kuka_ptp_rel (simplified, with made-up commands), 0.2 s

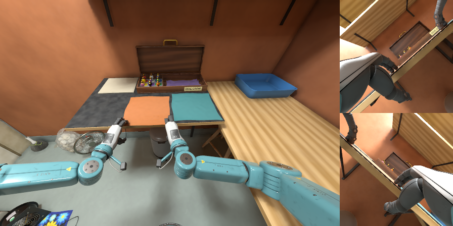R joints 51 23 -80 111 -38 -74 84, 547 -15 -16, 71 10 -70, 69 10 72, 60, tips 15 10 124, 21 84 125, 4 85 126. L joints 74 56 -108 122 -40 -68 114, 545 200 -20, 71 -10 -69, -69 9 -72, 72, tips 15 -4 124, 20 -90 125, 3 -90 125. Torso joints 228. Base. Head -3 43. Camera 184 -4 427, 73 -4 -68, -5 -100 0

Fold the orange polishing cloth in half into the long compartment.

R: PTP_REL {A1 -0.16, A2 0.02, A3 -0.08, A4 0.12, A5 -0.19, A6 -0.11, A7 0.02}
R: GRIP(45.0)
L: PTP_REL {A1 -0.13, A2 0.05, A3 -0.01, A4 0.24, A5 -0.10, A6 -0.20, A7 -0.10}
L: GRIP(56.5)
L: SET_middle({middle_x 1.0, middle_y 0.6, middle_z -0.8})
